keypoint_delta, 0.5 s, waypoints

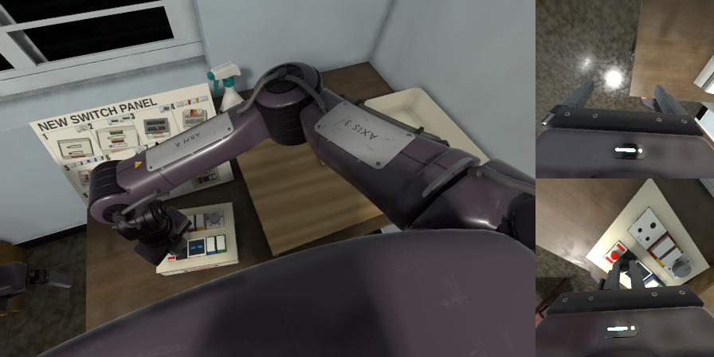R -218 614 157, 0 100 0, 53 0 85, 17. L -488 574 52, 0 100 0, 94 0 34, 110. Base. Head -20 60. Camera 701, 0 87 50, 100 0 0

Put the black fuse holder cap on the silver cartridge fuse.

R499500500493500487510500512 L500500500500500500500500500 B500500500
